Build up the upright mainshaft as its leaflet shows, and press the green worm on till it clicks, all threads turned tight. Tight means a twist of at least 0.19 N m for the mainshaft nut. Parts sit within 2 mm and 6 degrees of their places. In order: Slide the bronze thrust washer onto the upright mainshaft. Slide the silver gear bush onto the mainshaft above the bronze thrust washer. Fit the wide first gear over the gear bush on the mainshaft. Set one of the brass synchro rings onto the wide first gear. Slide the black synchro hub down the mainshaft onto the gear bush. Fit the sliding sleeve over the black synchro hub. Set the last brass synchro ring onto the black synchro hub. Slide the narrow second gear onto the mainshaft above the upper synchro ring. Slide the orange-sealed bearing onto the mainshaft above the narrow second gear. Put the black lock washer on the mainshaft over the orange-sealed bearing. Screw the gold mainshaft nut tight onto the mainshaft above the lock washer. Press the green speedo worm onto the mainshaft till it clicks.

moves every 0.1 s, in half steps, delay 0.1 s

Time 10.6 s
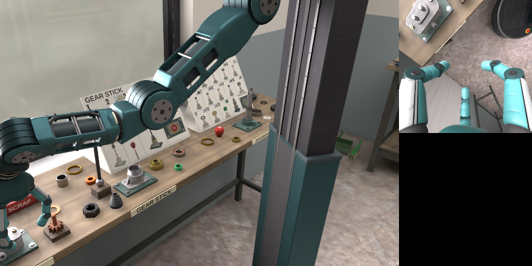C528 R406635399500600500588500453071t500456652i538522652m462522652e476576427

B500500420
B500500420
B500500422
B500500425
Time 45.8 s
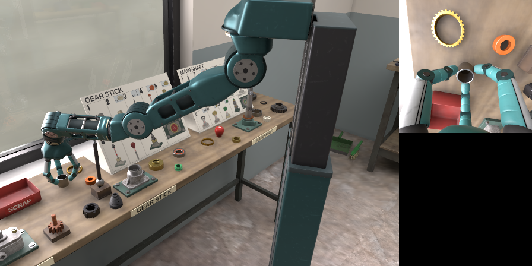C528 R387679502500600500552500415035t500475652i523513652m478512653e462614481

Rt500499500i496498500m500500499
Rt500502499i497498499m504497498
Rt500508497i491495496m511494495
Rt500511496i489494495m514492494
hold
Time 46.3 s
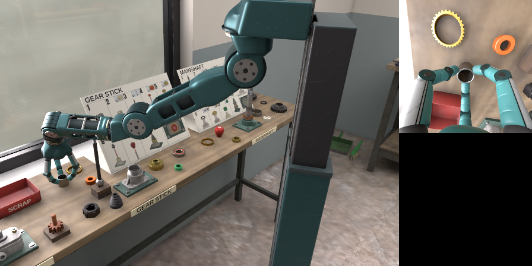C528 R387679502500600500552500415031t500477652i522512652m480512652e462614481

hold
Ri489494495
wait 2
R500496500
R500486500e500488500
R500474500e500474500
R500460500e500462500
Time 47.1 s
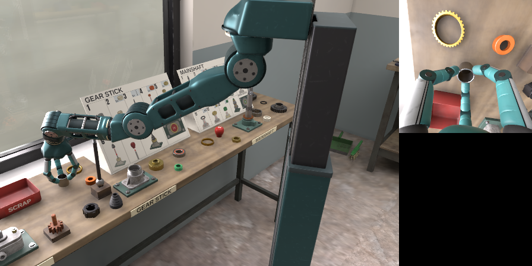C528 R387677502500600500552500415031t500477652i521512652m480512652e462611481

R500450500i488493495m513492494e503460500
R500446500t500511496i487492494m515491493e503460500
R500452500t500511495i486492493e502460499
R500460500t500512495i485491493m516490492e500460500
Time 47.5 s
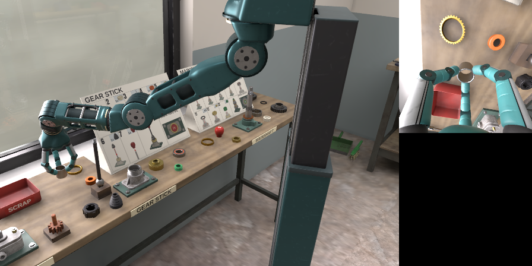C528 R387667502500600500552500415030t500477652i521512652m480512652e462603481

R500464500t500513494i484491492m517490491e500460500
R500462500e500462500
R500462500e500462500
R500462500e500462500
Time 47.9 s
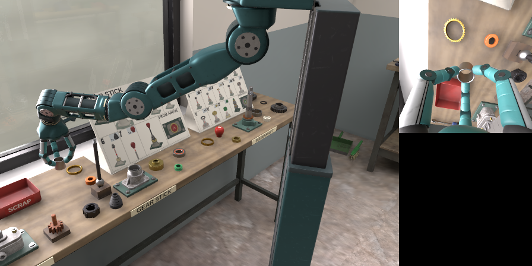C528 R387659502500600500552500415030t500478652i521512652m480511652e462595481

R500462500e503462500
R500460500e503462500
R502462499e503462500
R502462499e500460500
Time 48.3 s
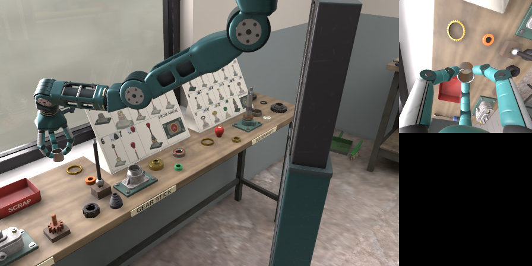C528 R387651502500600500552500415030t500478652i521512652m480511652e462587481

R500460500e500460500
R500460500e500460500
R501468502e500458500
R501480502e500466500
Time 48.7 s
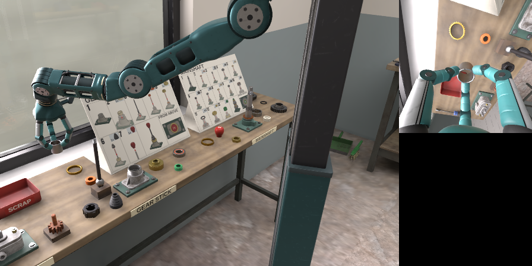C528 R387643502500600500552500415030t500478652i521512652m480511652e462579481

Re500482500
hold
hold
hold
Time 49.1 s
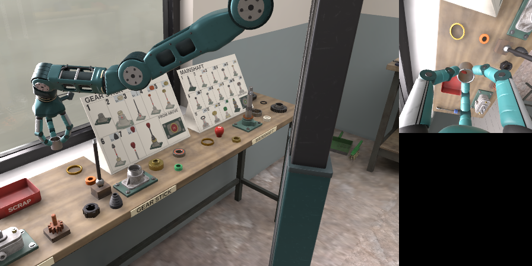C528 R387641502500600500552500415030t500478652i521512652m480511652e462576481

hold
R524496512500502500500
R552492527500508500500
R582492542500514500500
R598488550500516500500
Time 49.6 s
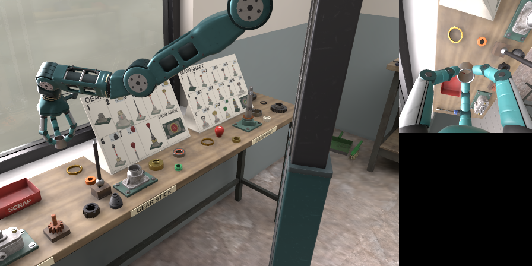C528 R394641505500600500549501413030t500478652i521512652m480511652e471588483

R608488553499518498500
R606486554499520498500
R605488552499522498500
R605488552499522498500
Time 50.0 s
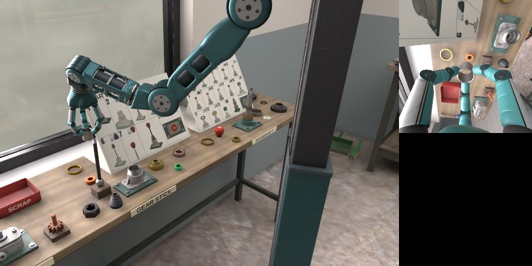C528 R416638516499600500537500407030t500478652i521512652m480511652e486601486

R603488554500524497500
R603488554500526497500
R603488554499528498500
R606488554499528498500
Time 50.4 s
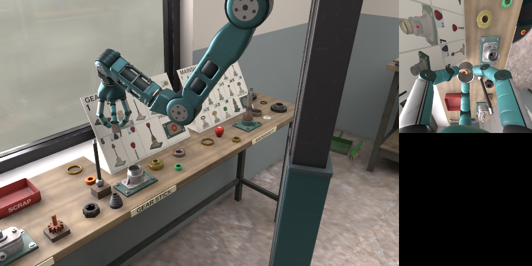C528 R438636527499600500520500402030t500478652i521512652m480511652e498608489

R606488554500530497500
R606488554500532497500
R603486554500534497500
R603486554502534499500
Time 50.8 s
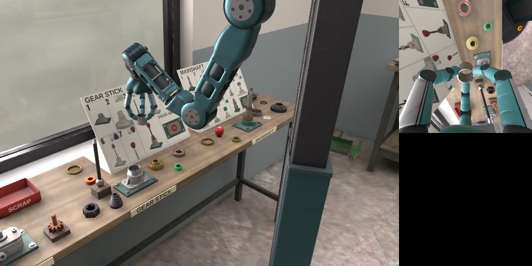C528 R460633537499600500498499400030t500478652i521512652m480511652e508611492

R603488554502536499500
R604488555499538498500
R603488554499538498500
R603488554500538497500
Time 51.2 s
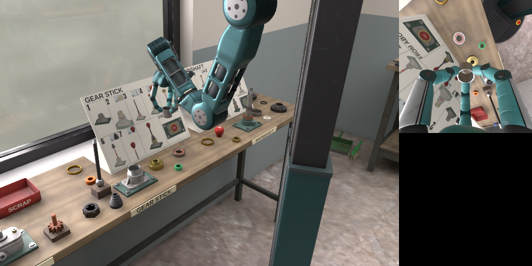C528 R482630548499600499472499404030t500478652i521512652m480511652e515612495

R603488554500540497500
R603486554502540499500
R603486554502540499500
R603486554502538499500
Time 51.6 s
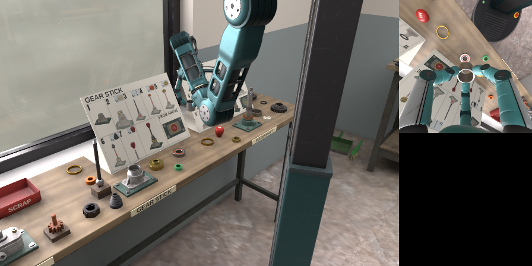C528 R503628559499600500446499416030t500478652i521512652m480511652e521612501

R603486554500538497500
R603488554500536497500
R603488554500534497500
R599488552502532499500
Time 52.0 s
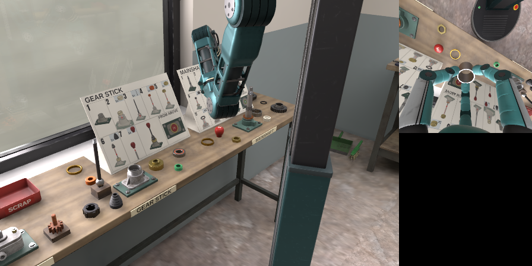C528 R525625570500600500426499433030t500478652i521512652m480511652e526609510

R582488542500528500500
R560492531500520500500t500512495i483492492m516490492
R532494516
Ri483492492m516490492
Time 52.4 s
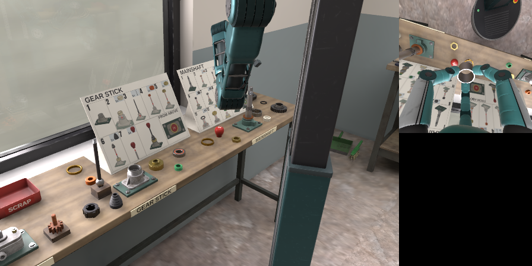C528 R541624578499600499415499447030t500478652i521512652m480511652e531606517

R500498500i483492492m516490492
R499500498502500499500i483492492m516490492
R500500500i483492492m516490492
Ri483492492m516490492 B500500505
